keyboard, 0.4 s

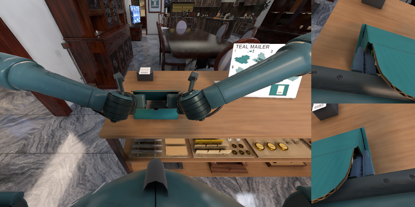R 97 298 358, 0 59 81, 100 3 -3, 2. L -93 301 360, 0 58 81, 100 -4 3, 2. Base. Head 0 42. Camera 1225, 0 67 74, 100 0 0

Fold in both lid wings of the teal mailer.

R> z34 L> x2
